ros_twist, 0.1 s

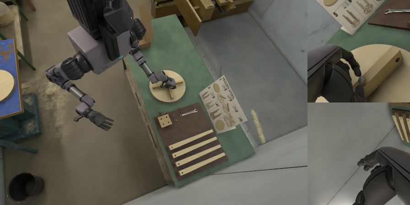R 309 -285 1374, 54 17 83, 81 18 -56, 96, tips 15 -12 123, 26 105 124, 5 106 125, -16 106 122, -40 102 103. L 286 396 927, -1 -1 -100, -66 -75 1, 8, tips 15 -30 108, 22 -63 109, 5 -43 73, -11 -40 65, -27 -37 58. Base. Camera 717 -311 2409, -26 31 -92, 67 74 5

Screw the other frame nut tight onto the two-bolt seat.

right_twist: {linear: {x: 0.000, y: 0.000, z: 0.000}, angular: {x: 0.00, y: 0.00, z: 0.00}}
right_gripper: {position: 0.096}
right_thumb: {thumb_x: 0.000, thumb_y: 0.000, thumb_z: 0.000}
right_index: {index_x: 0.000, index_y: 0.000, index_z: 0.000}
right_middle: {middle_x: 0.000, middle_y: 0.000, middle_z: 0.000}
right_ring: {ring_x: 0.000, ring_y: 0.000, ring_z: 0.000}
right_little: {little_x: 0.000, little_y: 0.000, little_z: 0.000}
left_twist: {linear: {x: -0.006, y: -0.006, z: -0.005}, angular: {x: -0.02, y: 0.01, z: 2.18}}
left_gripper: {position: 0.008}
left_thumb: {thumb_x: 0.000, thumb_y: 0.000, thumb_z: 0.000}
left_index: {index_x: 0.000, index_y: 0.000, index_z: 0.000}
left_middle: {middle_x: 0.000, middle_y: 0.003, middle_z: 0.016}
left_ring: {ring_x: 0.000, ring_y: 0.000, ring_z: 0.000}
left_little: {little_x: 0.000, little_y: 0.000, little_z: 0.000}
cmd_vel: {linear: {x: 0.000, y: 0.000}, angular: {z: 0.00}}
